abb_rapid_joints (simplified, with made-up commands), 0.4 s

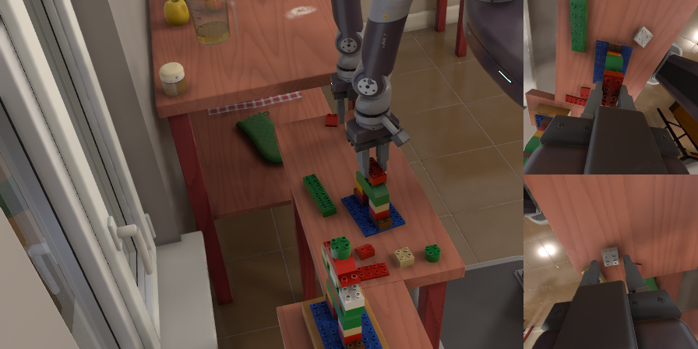R joints 20 55 36 93 -2 -4 -106, 346 -295 810, 0 0 -100, 100 -5 0, 45. L joints -30 45 28 94 0 12 -50, 379 4 894, 0 0 -100, -98 -18 0, 30. Torso joints 829. Base. Camera 656 958 1759, -3 -75 -65, -98 15 -12
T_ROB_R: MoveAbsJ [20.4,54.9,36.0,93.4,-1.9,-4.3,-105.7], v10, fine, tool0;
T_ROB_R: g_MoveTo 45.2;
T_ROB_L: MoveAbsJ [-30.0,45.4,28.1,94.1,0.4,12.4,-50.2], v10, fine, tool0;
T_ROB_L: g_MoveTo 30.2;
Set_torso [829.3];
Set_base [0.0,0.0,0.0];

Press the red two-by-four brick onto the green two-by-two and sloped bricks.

T_ROB_L: MoveAbsJ [-30.0,46.4,28.1,93.4,0.4,12.3,-50.1], v10, fine, tool0;
T_ROB_L: g_MoveTo 0.0;
Set_base [0.1,0.1,0.0];
